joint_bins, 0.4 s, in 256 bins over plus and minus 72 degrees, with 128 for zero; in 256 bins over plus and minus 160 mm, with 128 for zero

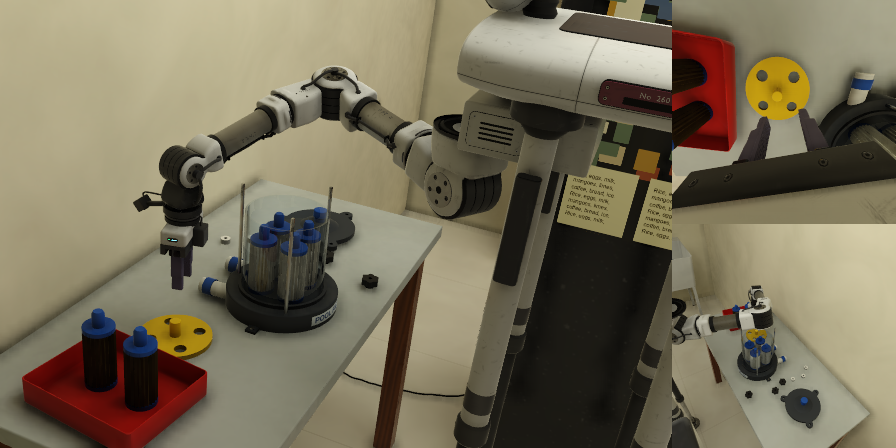R joints 32 101 -103 106 -83 75 56, 703 160 136, 1 -1 -100, 28 -96 1, 41. Torso joints 667. Base. Camera -6 1224 880, 32 -84 -43, -91 -40 9

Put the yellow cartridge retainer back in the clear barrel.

123 120 119 122 119 121 136 95 128 128 128 128
